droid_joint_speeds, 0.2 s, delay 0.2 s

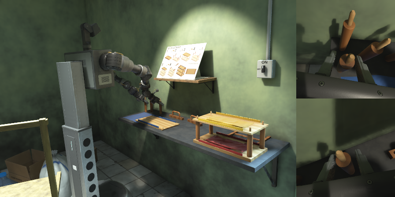R joints 75 -2 -124 49 -46 -40 -11, 738 -152 900, 70 -31 -64, -40 -92 0, 44. L joints 76 5 -123 57 -16 -19 -60, 739 44 899, 65 -27 -71, -38 -92 0, 44. Torso joints 866. Base. Camera -926 -1368 1368, 75 63 -19, 63 -78 -6

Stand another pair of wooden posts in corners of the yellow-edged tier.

[-0.01, 0.00, -0.01, -0.03, 0.02, 0.02, -0.01, 0.60, 0.00, -0.01, 0.00, -0.01, 0.00, 0.01, 0.00, 0.60, 0.000, 0.000, 0.000, 0.00]
